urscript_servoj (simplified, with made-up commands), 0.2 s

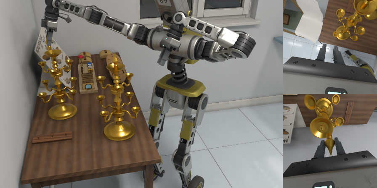R joints 129 55 -107 59 -87 102 -150, 505 -488 1233, 23 -13 -97, 50 87 0, 31. L joints 124 45 -78 129 -74 89 47, 337 96 1207, 44 -19 -88, -63 -77 -15, 24. Torso joints 440. Base. Camera 1382 758 1743, -70 -52 -50, -59 81 -1
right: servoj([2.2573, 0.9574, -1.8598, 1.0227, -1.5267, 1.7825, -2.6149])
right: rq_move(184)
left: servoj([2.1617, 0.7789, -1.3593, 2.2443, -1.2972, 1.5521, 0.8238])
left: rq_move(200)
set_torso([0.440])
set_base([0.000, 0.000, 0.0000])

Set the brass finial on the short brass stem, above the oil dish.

right: servoj([2.2713, 1.0127, -1.8624, 1.0584, -1.5460, 1.7893, -2.6354])
right: rq_move(255)
left: servoj([2.1617, 0.7797, -1.3591, 2.2443, -1.2972, 1.5524, 0.8231])
set_base([0.000, 0.000, 0.0003])
